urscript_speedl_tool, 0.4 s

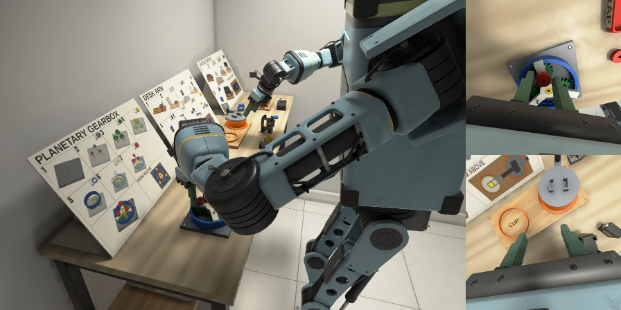R 78 453 1188, -40 87 28, 58 1 82, 60. L -92 515 656, 2 100 0, 73 -1 68, 34. Base. Camera 576, 0 49 87, 100 0 0

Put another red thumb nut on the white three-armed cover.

speedl(in_tool([0.000, 0.000, 0.000, 0.00, 0.00, 0.00]), a=5) # right
rq_move(117) # right
speedl(in_tool([0.005, 0.082, -0.068, 0.01, 0.00, -0.16]), a=5) # left
rq_move(162) # left
set_base([0.000, 0.000, 0.000])
